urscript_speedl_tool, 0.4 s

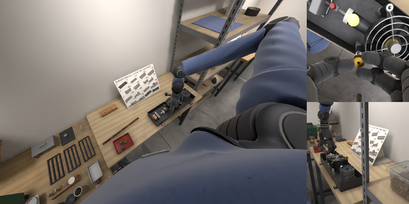R 171 749 470, 5 100 -2, 42 0 91, 5, tips 0 -17 159, 15 15 160, -15 7 160. Base. Head -24 55. Camera 1724, 0 82 57, 100 0 0

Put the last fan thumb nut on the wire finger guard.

speedl(in_tool([0.004, 0.003, 0.001, 0.00, 0.00, 0.00]), a=5)
rq_move(255)
set_thumb([0.000, 0.000, 0.000])
set_index([0.000, 0.000, 0.000])
set_middle([0.000, 0.000, 0.000])
set_base([0.000, 0.000, 0.000])
set_head([0.00, 0.00])
